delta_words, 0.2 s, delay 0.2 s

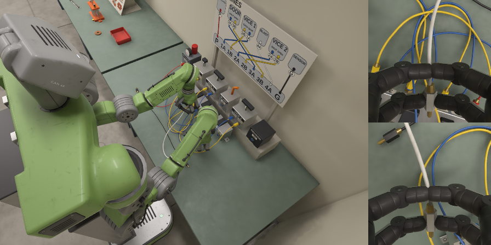R 95 941 484, -3 100 8, -18 -9 98, 0, tips 19 -6 129, 18 4 129, -18 12 129, -18 -11 129. L 31 908 661, 0 100 0, -80 0 60, 0, tips 19 6 129, 18 -4 129, -18 -10 129, -18 12 129. Base. Camera 1049, 2 84 54, 100 -2 0

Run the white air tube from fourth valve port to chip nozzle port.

R right 12 down 47 away 56 tipaway 9 ccw 15 tipleft 2 open 1t500517487i500474478m500473480r500527480 L right 88 down 16 away 1 cw 15t500483487i500525478m500525481r500474482 B500500500
